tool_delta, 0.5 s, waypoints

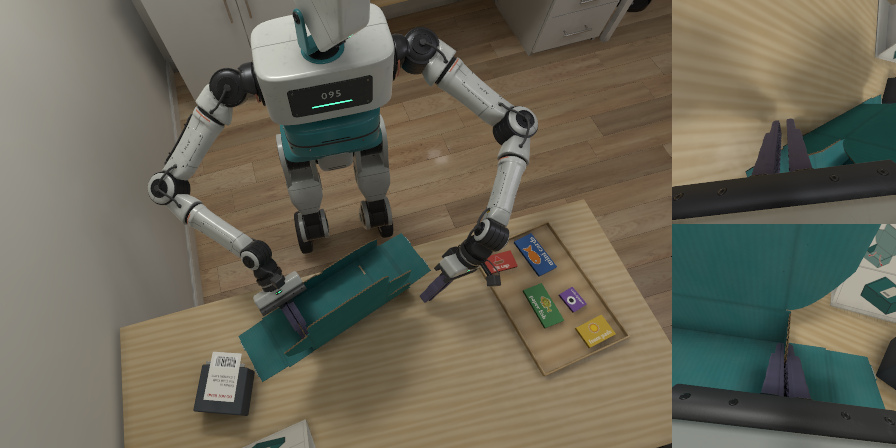R -164 1145 217, 43 60 -67, -84 0 -54, 2. L 163 1131 316, -49 81 -31, -71 -58 -40, 10. Base. Camera 1174, -7 90 43, 100 7 0

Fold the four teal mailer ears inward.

R500501501500499500498 L449522530501500500500 B500500500
